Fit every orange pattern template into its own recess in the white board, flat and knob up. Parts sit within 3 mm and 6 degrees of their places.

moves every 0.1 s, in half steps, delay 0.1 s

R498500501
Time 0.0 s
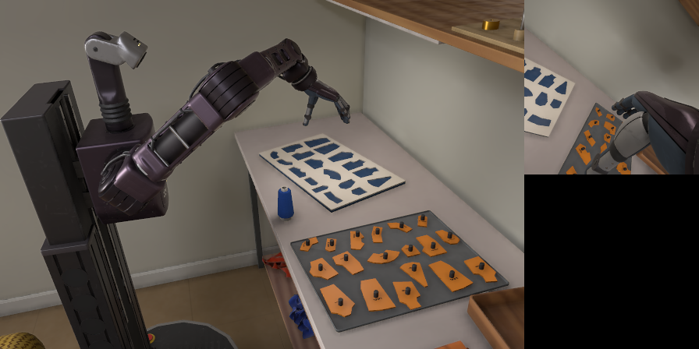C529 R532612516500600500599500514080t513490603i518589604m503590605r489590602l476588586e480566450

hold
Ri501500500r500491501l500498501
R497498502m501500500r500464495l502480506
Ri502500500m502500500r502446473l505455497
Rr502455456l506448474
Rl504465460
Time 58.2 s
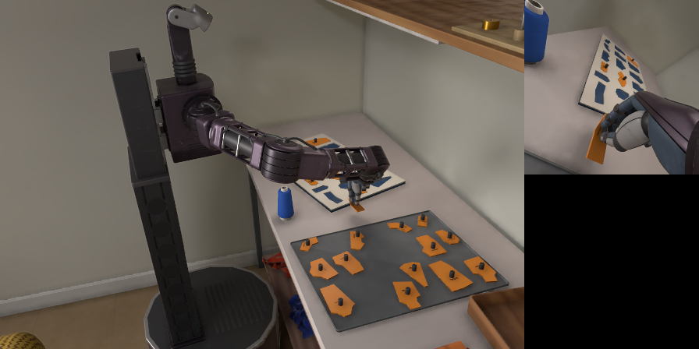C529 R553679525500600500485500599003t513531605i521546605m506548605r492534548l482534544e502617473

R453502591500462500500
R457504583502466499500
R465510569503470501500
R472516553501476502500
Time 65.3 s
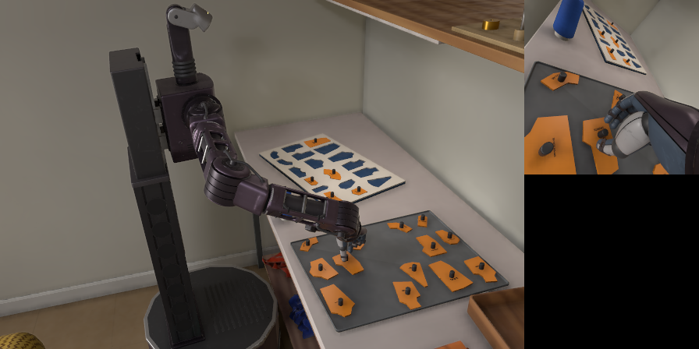C529 R539688475500600500537500593024t513521605i520557605m505557605r492534555l482534549e472619458

R499508503t500506500i500495500m500495500
Rt500504500i500495500m500495500
Rt500503500i500495500m500495500
R499500503t500504500i500495500m500495500
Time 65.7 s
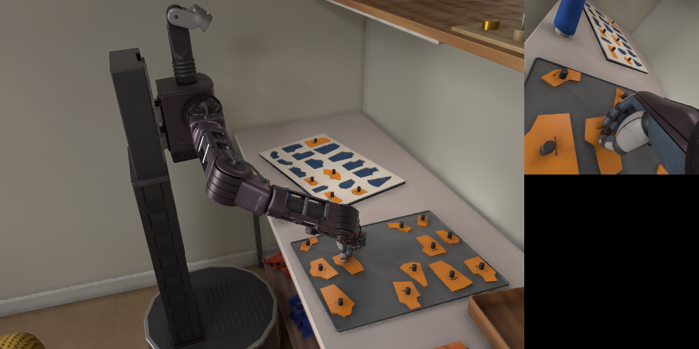C529 R539689475500600500537500593011t513527605i520551605m505551605r492534555l482533550e473619459

Rt500504500i500495500m500495500
Rt500504500i500495500m500495500
Rt500501500m500499500
Rt500506498i499498499m500498498l500500499
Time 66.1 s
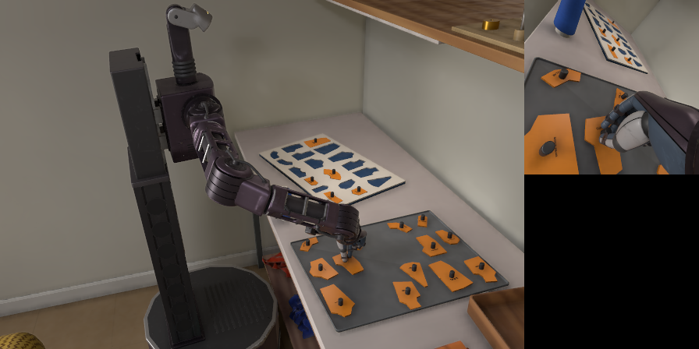C529 R539689475500600500537500593005t513529605i520546606m505546606r492534555l482533550e473619459

R500498500t501511496i499497498m500496497r500500497l500500498
R500490500t501510497i499498498m500497498
R499476503t500506498l501500498
R499460510500498500500r500500498l501500498
R496450519500496500500r500500498
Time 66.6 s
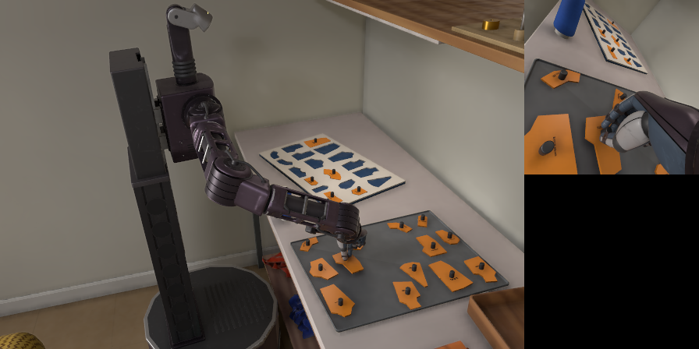C529 R539688475500600500537500593004t513530604i520547605m506547605r492534553l482533548e472619459

R494454539500490500500r500500498l500500498
R489468561500484500500
R486484587500476500500
R483494605500470500500r500501499l500501499
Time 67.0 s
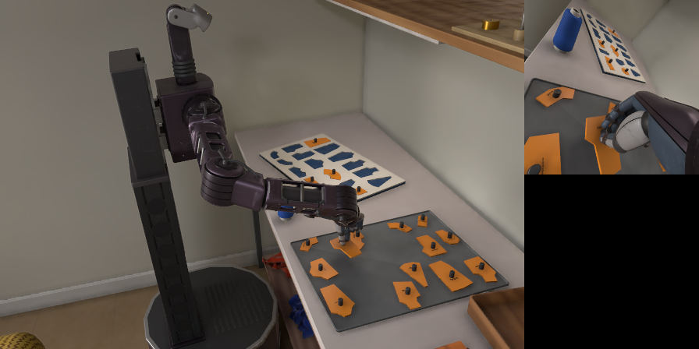C529 R538679482500600500532500595004t513530604i520547605m506547605r492534551l482533546e470618458

R482498615500468500500
R481498618501468502500
R480500619501466502500t501507498i499496499m499496498r500501499l500501499
R481498620502466499500t501508497r500501498
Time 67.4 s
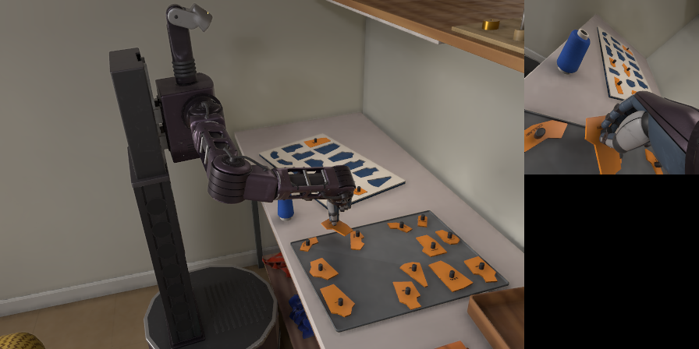C529 R535679503500600499511501599004t513530604i520547605m506547605r492535550l482534545e475618459

R480500619502468499500t501509497l500501499
R481500618500468500500l500501499
R480500619501466502500t500507498
R481498620501466502500i499495498e585496546
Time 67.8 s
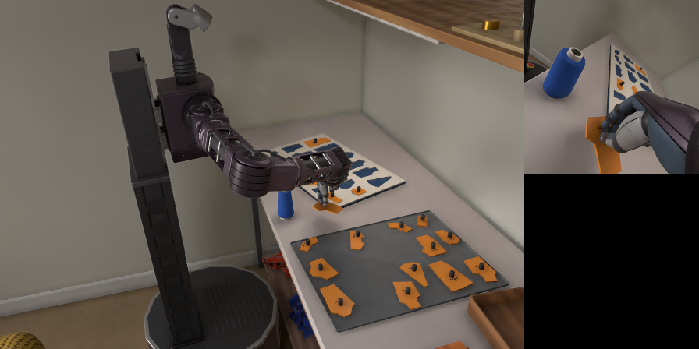C529 R531679526500600500489500599003t513531604i520547605m505547605r492536548l482535544e487618464

R480498619502468499500e588492558
R480498619502468499500
R480500619502466499500t501508498
R480500619500468500500r499500499
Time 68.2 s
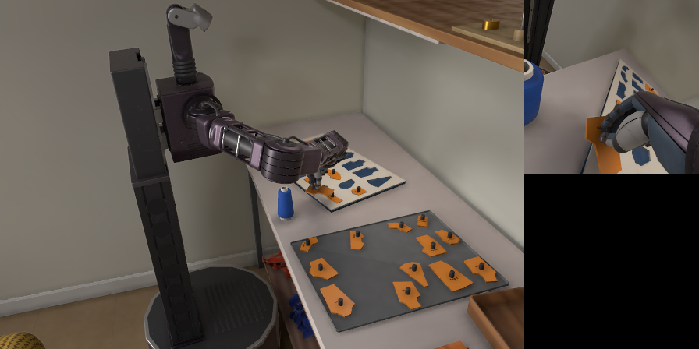C529 R527679549500600500466500594003t513530604i520546605m505546605r492536548l482535543e504617475

R480500619500468500500t501507498i499497499e581500600
R480498619502468499500t501508498i499496499e572498604
R480498619502466499500t500508497e563500609
R479498617503466501500e554506617
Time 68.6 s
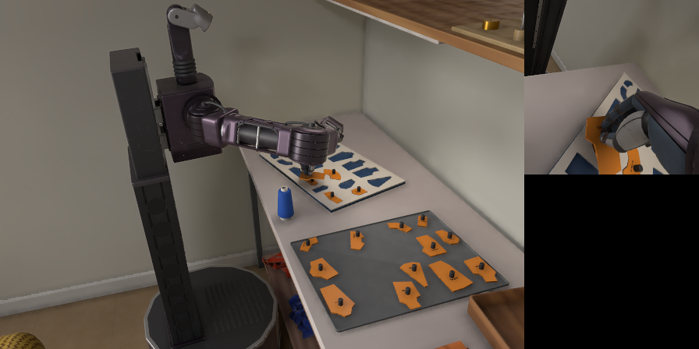C529 R524679573500600500446500584004t513530604i520547605m505546605r491536547l482535543e521617494

R479498617500468500500
R480498619500468500500
R478500620502468499500
R479500617502468499500e511516632
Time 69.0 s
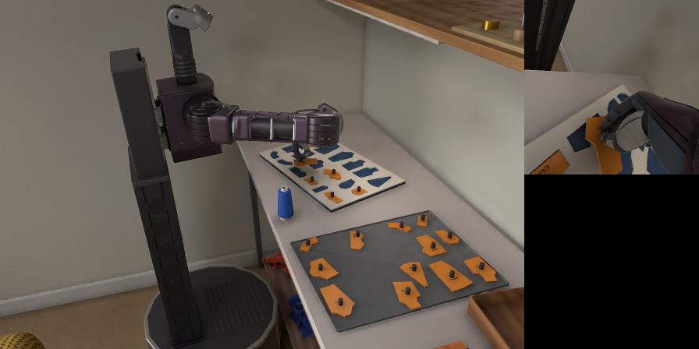C529 R520679596500600500428500570003t513530604i520546605m505547605r491536547l482535543e530618519

R479500617502468499500e500514637
R479498617502468499500e489512637
R478502613500468500500e475514631
R481504602500472500500e467516624
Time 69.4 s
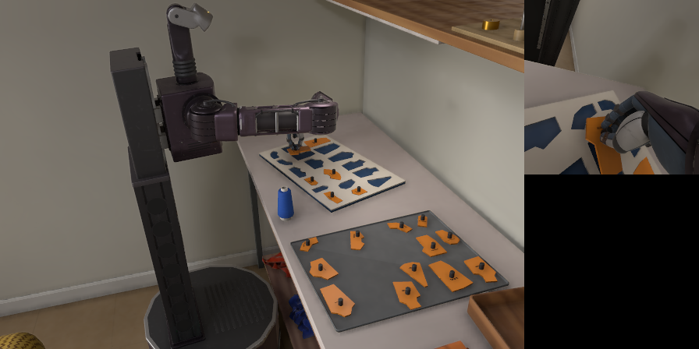C529 R516679622499600500413499550003t513530604i520546605m505547605r491536547l482535543e529622552

R485510585502476499500e462518606
R487516567502482499500
R491518546502488499500
R494516528502494499500i498495498l500500499
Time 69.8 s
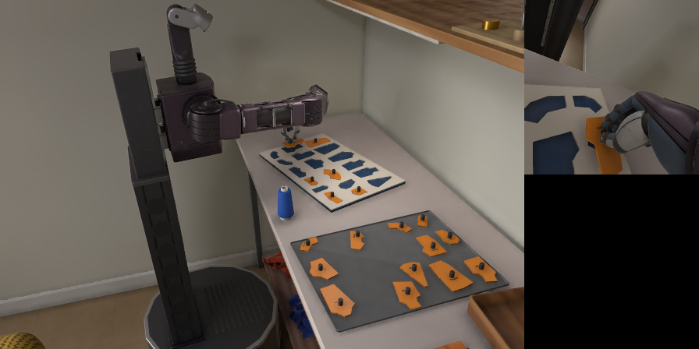C529 R513681636499600500407499537003t513530604i520546605m505547605r491536547l482535543e523625567

Rt500505498i499496498m501498499
Rr500500501l501499501
Rt501506499
R500500500499500498500i499497499
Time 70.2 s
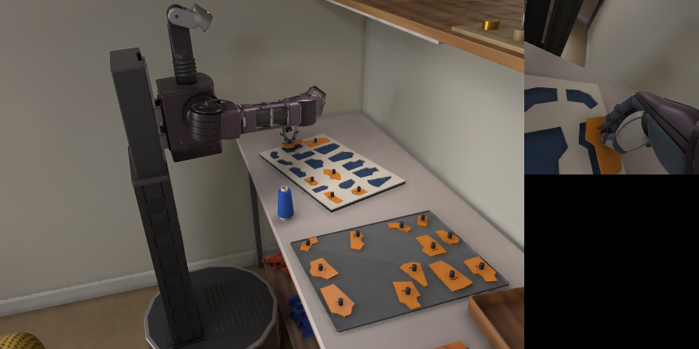C529 R512683640499600501406499534004t513530604i520546605m505547605r491536547l481535543e521627572

hold
hold
hold
R497498499
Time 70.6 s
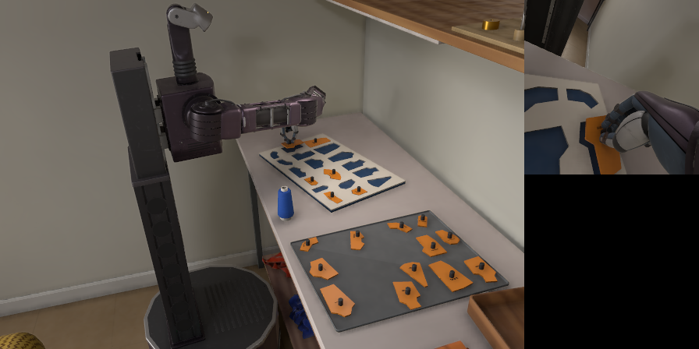C529 R513683640500600501406499534004t513530605i520547605m506547605r491536548l482534544e521627572

R497500499
R498508501502498499500
R498516501503498498500
R498520501
R498518501
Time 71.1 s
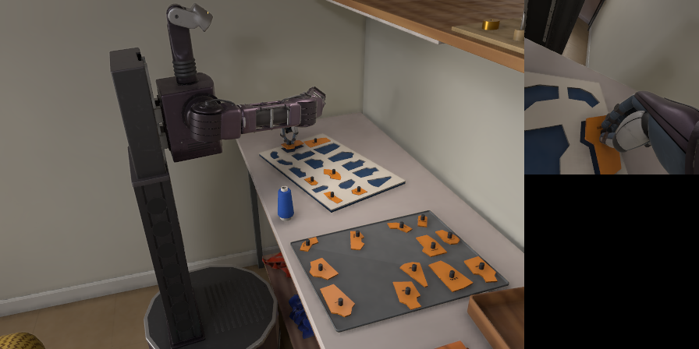C529 R513685640500600502406500533004t513530605i520547605m506547605r491536548l482534544e520628572

R498514501
R497510499
hold
hold
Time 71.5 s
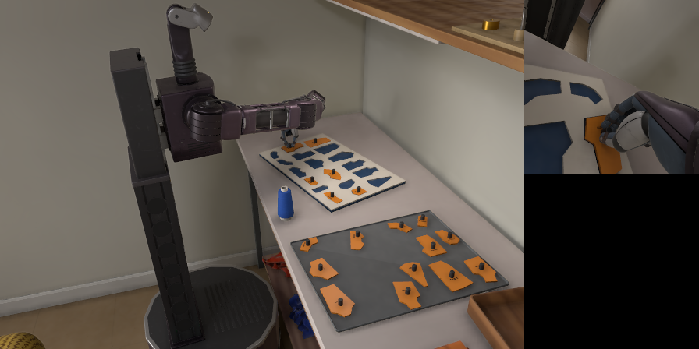C529 R513688640500600502406500533004t513530605i520547605m506547605r491536548l482534544e520630572

R498500501
hold
hold
Rt500503499i500498500m500499500
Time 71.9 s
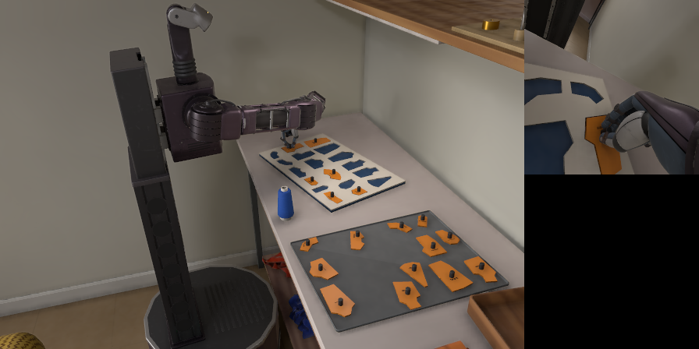C529 R513688640500600502406500533004t513530605i520547605m506547605r491536548l482534544e520630572

Rt501500500i500499500m500499500
Rt500498500i500502500m500502500
Rt500496500i500504500m500504500
Rt500491500i501511500m500511500r500500501l500500501
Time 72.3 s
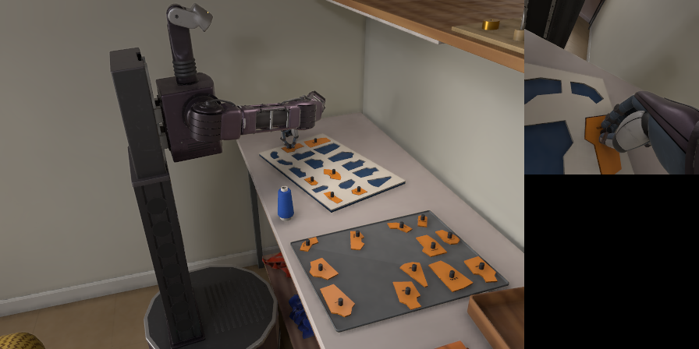C529 R513688640500600502406500533006t513529605i520547606m506548605r491536548l482534544e520630572

Ri500510500m500510500r500500503l500500502
Rt500495500i499507500m500506500r500498505l500499503
Ri499502500r500499504
Rr500500503l500500502
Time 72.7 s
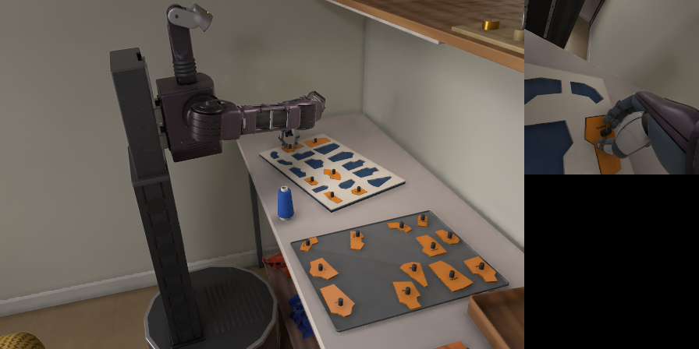C529 R513688640500600502406500533024t513521605i520558606m506558605r491535551l482534546e520630572

Rr500500502l500500501
Rl500500501
Rl500500501
Rr500500501
R497496499l501500501
R497494499
R500488500
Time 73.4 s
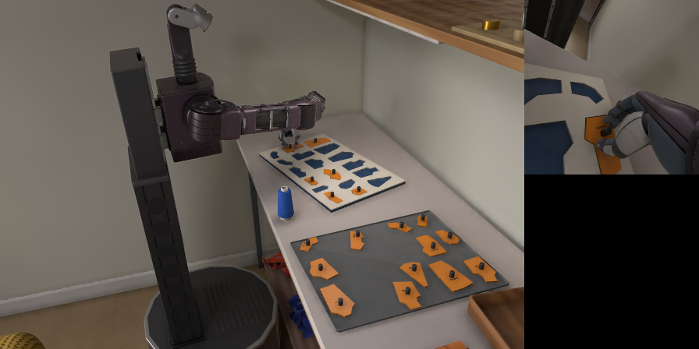C529 R513688640500600502406500533024t513521605i520558606m506558605r491534555l481534549e520630572

R501478497
R502462492500504500500l500499501
R509462476500510500500e524472464
R516474454500516500500e534472437
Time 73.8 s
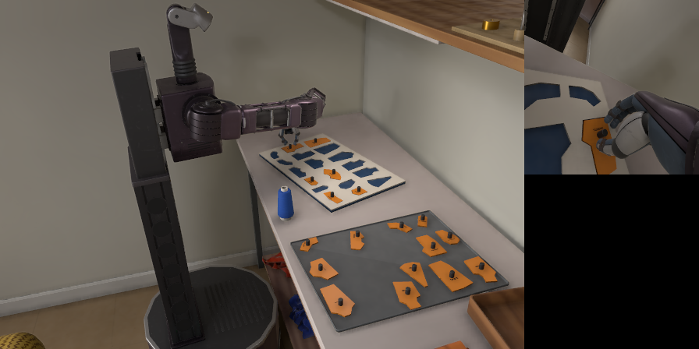C529 R513684639500600502406500534024t513521605i520558606m506558605r491534555l482533549e521628571

R527488429500524500500
R531494410500530500500
R534494396500534500500
R532494388498536501500e522480366
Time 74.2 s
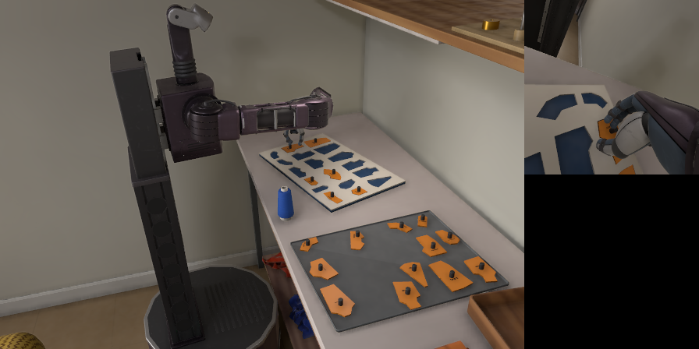C529 R518680627501600502412500547024t513521605i520558606m506558605r491534555l482533550e528623554

R530494385498538501500e512474368
R525496385498538501500
R522496385498538501500
R518496385498538501500
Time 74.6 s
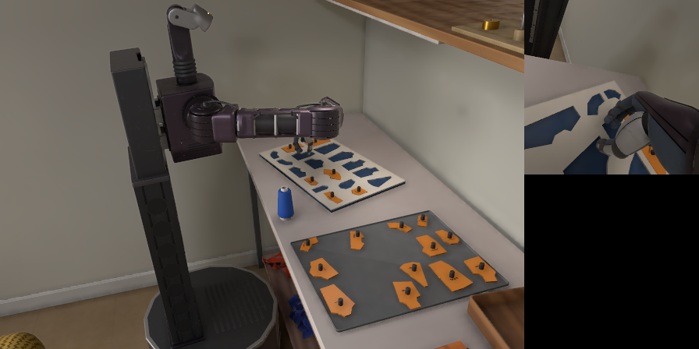C529 R524679605501600501427500568024t513521605i520558606m506558605r491534555l482533550e531619527

R514496383500538500500e465482371
R511496385500538500500
R508496384498538501500
R504496382498538501500
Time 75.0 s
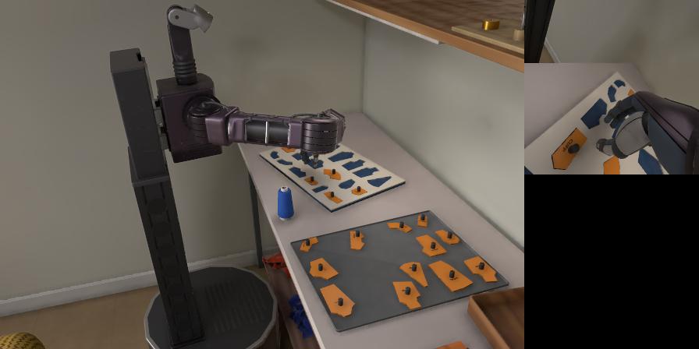C529 R528679582502600501447500585024t513521605i520558606m506558605r491534555l482533550e525616502

R500498380498538501500
R498498383498538501500
R495500386498540501500e403500405
R491500383498540501500e392498410
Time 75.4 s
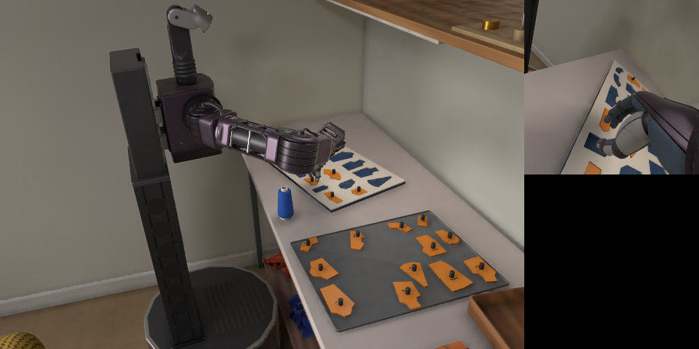C529 R528678558501600501471500596024t513521605i520558606m506558605r491534555l482533550e509617479

R488500383498540501500
R485500385498540501500
R482500388498542501500
R479500391498540501500
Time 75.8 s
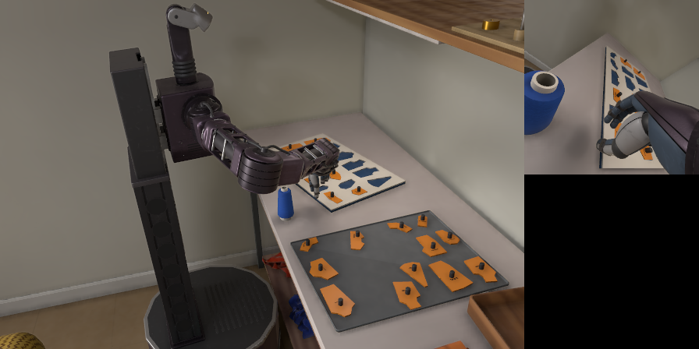C529 R526678535501600500499500600024t513521605i520558606m506558605r491534555l482533550e487617464

R477502392500540500500
R476504393500540500500e384512480
R475506400498540501500e394510488
R476508409498538501500e408508496
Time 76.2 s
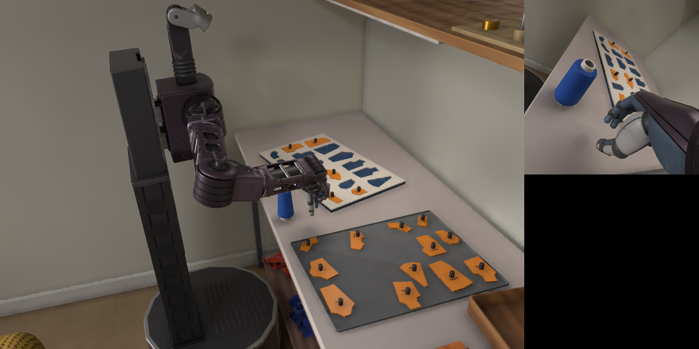C529 R522679513501600501526499596024t513521605i520558606m506558605r491534555l482533550e463619457

R477510422498534501500e426506502
R481514439498526501500
R487516456498520501500
R493514474500512500500
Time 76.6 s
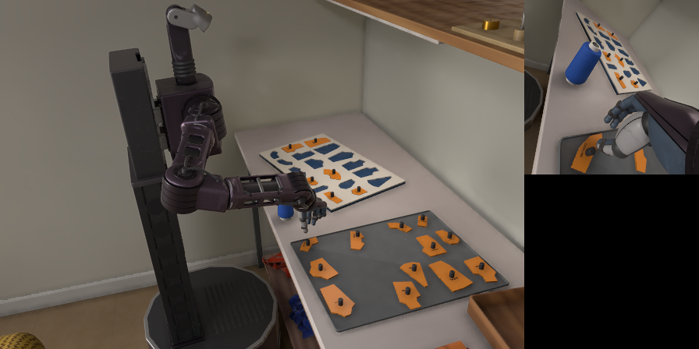C529 R517681497500600500548500588024t513521605i520558606m506558605r491534555l482533550e447620457

R497508488500506500500
hold
hold
R499500503
hold
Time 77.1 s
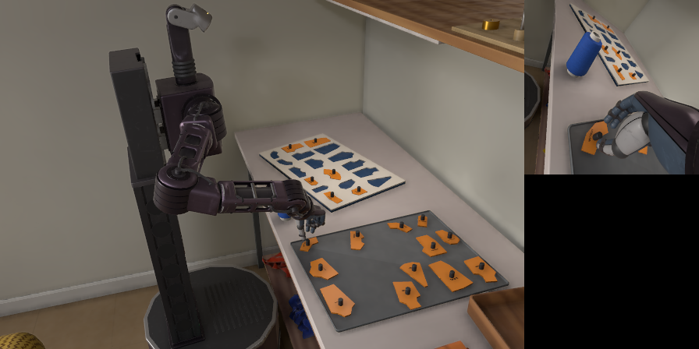C529 R516683493500600500553500585024t513521605i520558606m506558605r491534555l482533550e444621457

hold
R501500502
R501508502
R501522502
R501530502
R501528502
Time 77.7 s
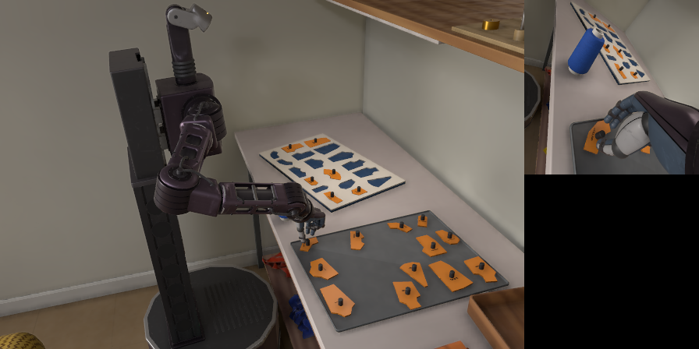C529 R516685493500600500553500585024t513521605i520558606m506558605r491534555l482533550e445621457

R501520502t499506500i500494500m499495500
R501512502
Rt500506500i500494500m500495500
R499502503t500506500i500494500m500495500
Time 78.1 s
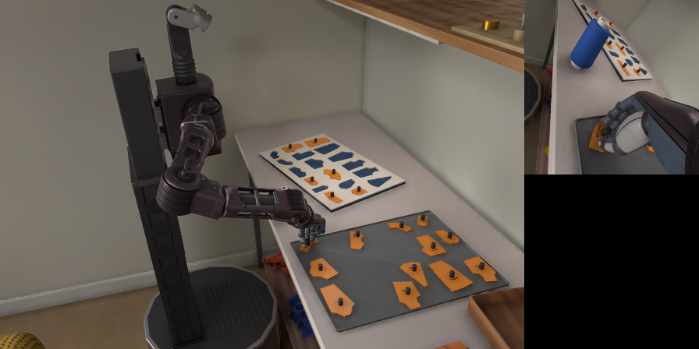C529 R516689493500600500553500585015t512525605i520553606m505554605r491534555l482533550e447621457

Rt500506500i500494500m500495500
R499502503t500506500i500493500m500494500
Rt500506500i500493500m500494500
R501500502t500504499i500497499m500499499
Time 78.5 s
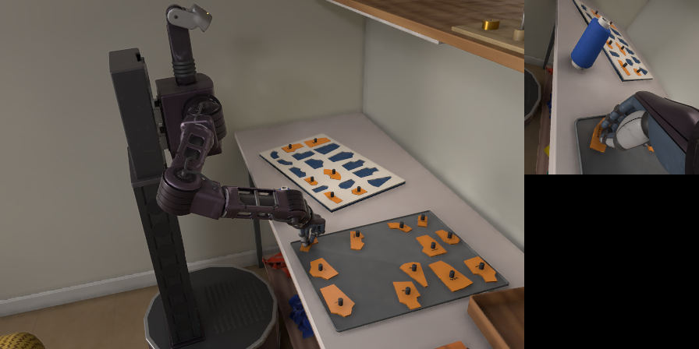C529 R516689493500600500553500585005t512530605i520547606m505549606r491534555l482533550e447621457

Rt501509497i499497498m500497498r500500499l500500499
R501500502t501512495i498496497m500496497r500500497l501500498
R501494502
R499484503i498493498m499494497l501501498
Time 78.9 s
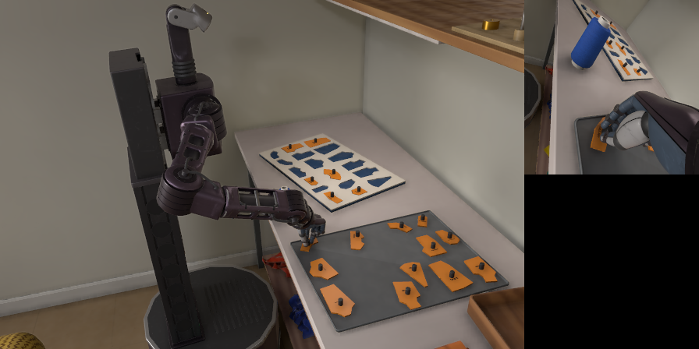C529 R516689493500600500553500585003t513532605i520546605m506549605r491534554l482533549e447621457

R501468506r500500498l501500498
R505452511t501510497r500500498
R511446526500496500500i499494498m500494498r500500498l500500498
R520450547500492500500t501508498i499496499m500496499r500500498l500500498
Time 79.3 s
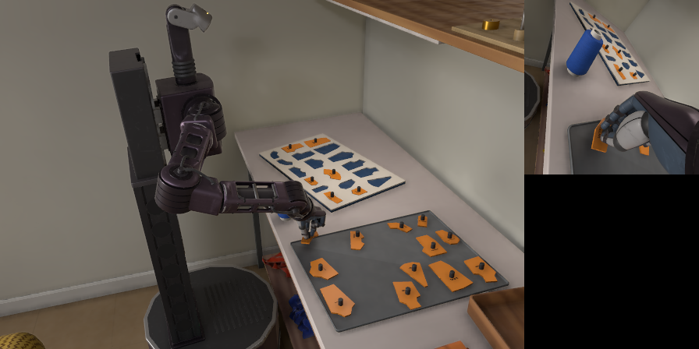C529 R517682494500600500552500585003t512531605i520546606m505548605r492534551l483533546e446620457

R527460570500486500500r500500498e550500497
R533472590500482500500r500501498l500501499
R533480606500480500500m500495498
R529488614500480500500
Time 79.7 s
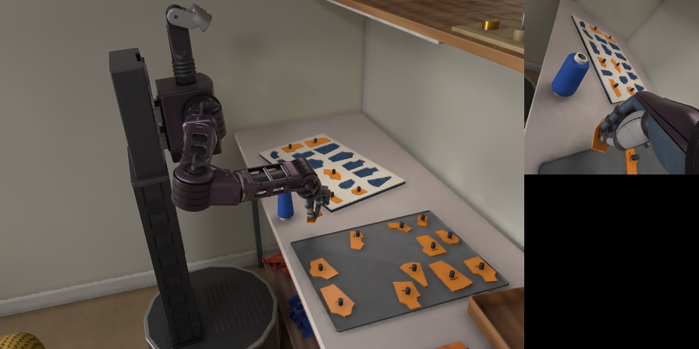C529 R522675508500600500544500590003t512531605i520546606m505548606r492534549l482533545e454619456

R524490617500482500500
R519492620502482499500t502509497i499495498
R514496621502480499500t502510497i499494498
R508500622500480500500t502511496m500494497r500501499l500501499
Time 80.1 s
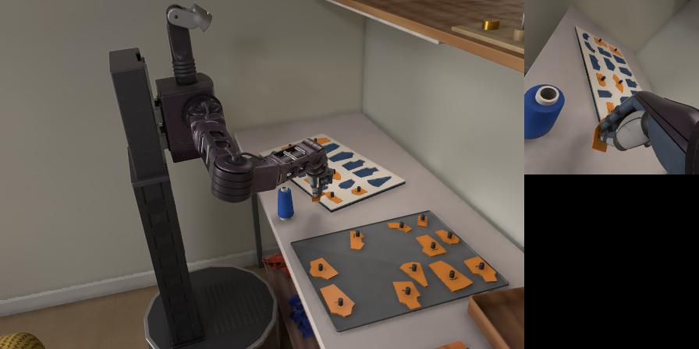C529 R527674531500600500532500595003t512531605i520546606m505548606r492535549l482534544e475617459

R502502621500482500500
R496502623502482499500e607496563
R491504621502482499500r500501499e603496575
R485506620502482499500e598492582
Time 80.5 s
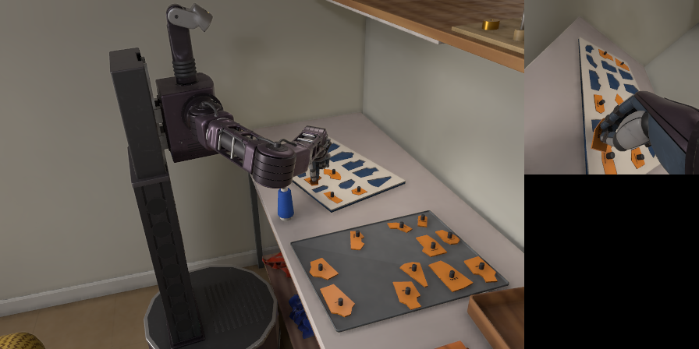C529 R527674555500600500519500598003t513531605i520545606m505548605r492536548l482535543e497617470

R480508619502482499500
R474506617502482499500
R469506616500482500500
R465508614500482500500
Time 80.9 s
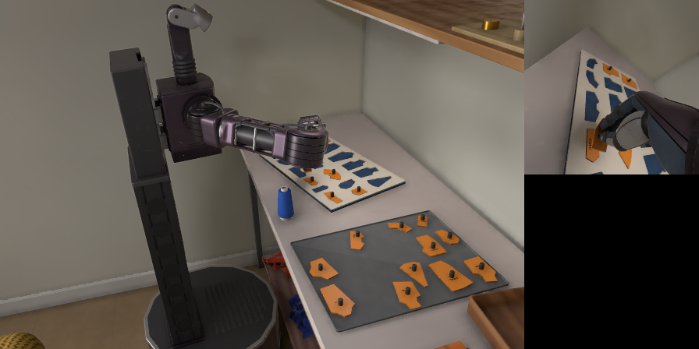C529 R523676578500600500507500600003t513531605i520545606m505548605r492537547l482535543e516616488

R459508613502482499500
R454508611502482499500
R448508610502482499500e535512617
R445508608502482499500
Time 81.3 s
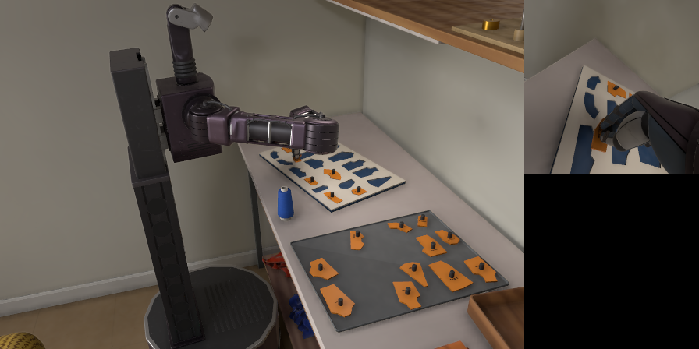C529 R515677600500600500494500600003t513531605i520545606m505548605r492537547l482535543e528620510

R440506601502482499500
R439506592500484500500
R444512577500486500500
R452516563502488499500
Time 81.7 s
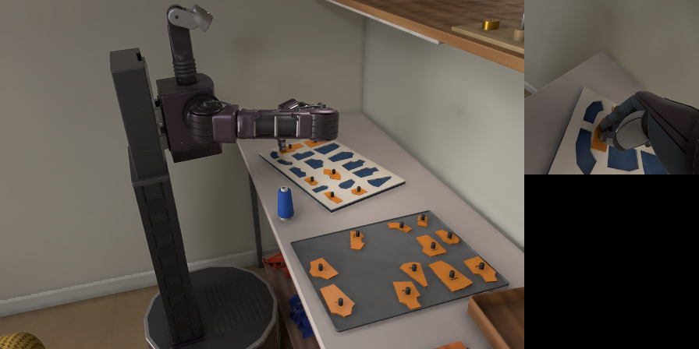C529 R504679619500600500483500598003t513531605i520545606m505548605r492537547l482535543e531622532

R465518546503490501500
R476518529
R486514516500498500500
hold
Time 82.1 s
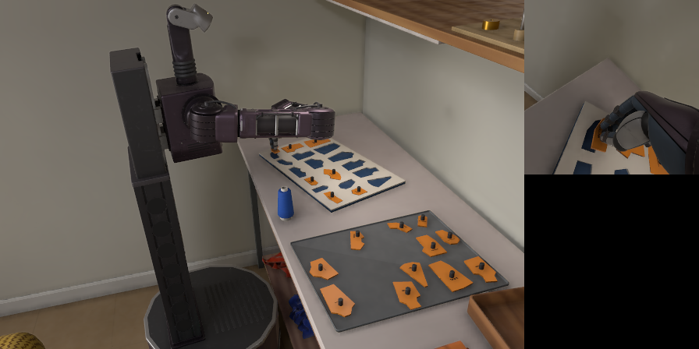C529 R498683627500600501477499597002t513532605i520545606m505548605r492537547l482535543e530626544

hold
Rt499510497l500500499
hold
R497500499
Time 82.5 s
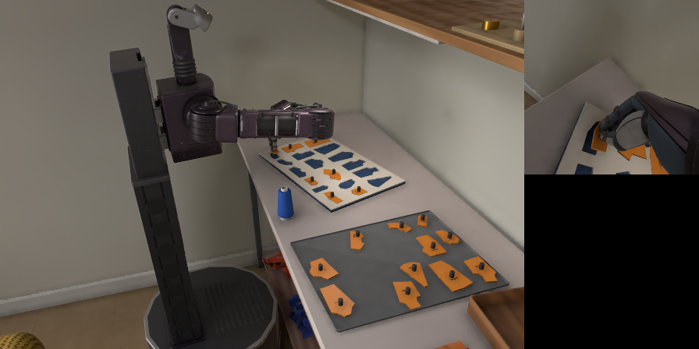C529 R497683628500600501477499597002t513532604i520544606m505548606r492537547l482535543e530627545

hold
R497504499500502500500
R497508499501510502500
R497514499501512502500
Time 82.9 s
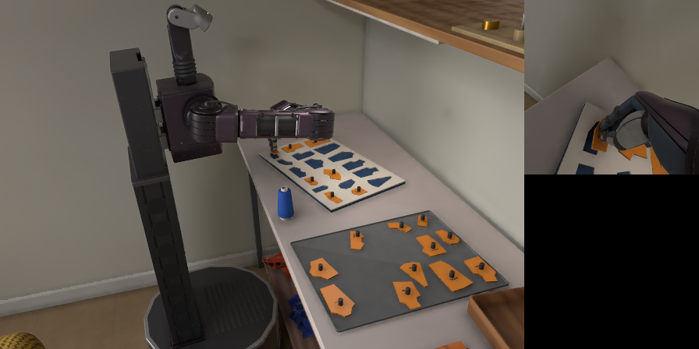C529 R497684627500600501478499598001t513532605i520544606m505548606r492537547l482535542e530627545

R497514499
R498516501
R498514501
R498512501
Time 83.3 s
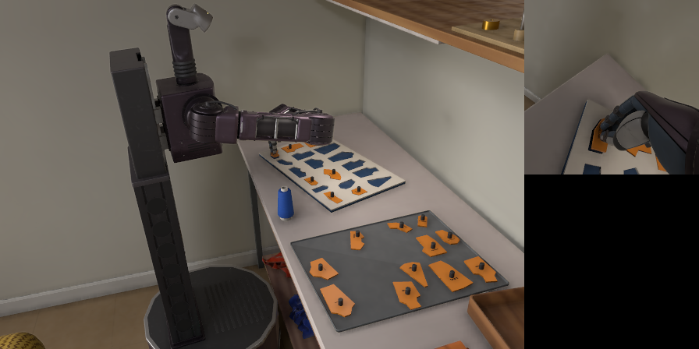C529 R497686627499600501483499599001t513532605i520544606m505548606r492537547l482535542e529630544

R498508501
R498506501e499498503
hold
hold
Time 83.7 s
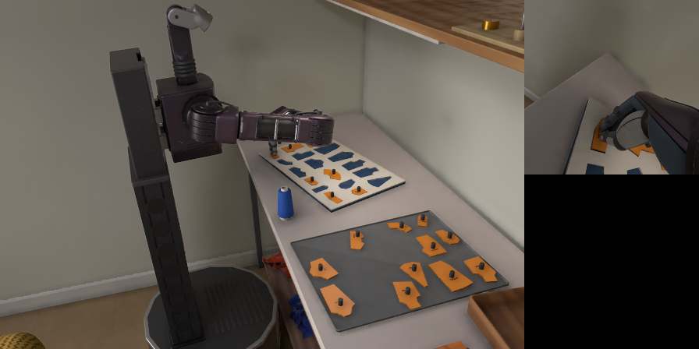C529 R497688627499600501483498598002t513532605i520544606m505548606r492537547l482535542e529631544

hold
hold
R500498500
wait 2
R497502499
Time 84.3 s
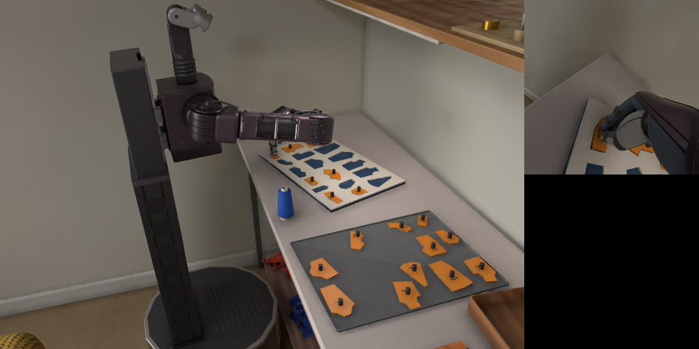C529 R497688627499600501483499598002t513532605i520544606m505548606r492537547l482535542e529631544

R497504499
hold
R498504501
hold
hold
R498502501
R498500501
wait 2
R500502500
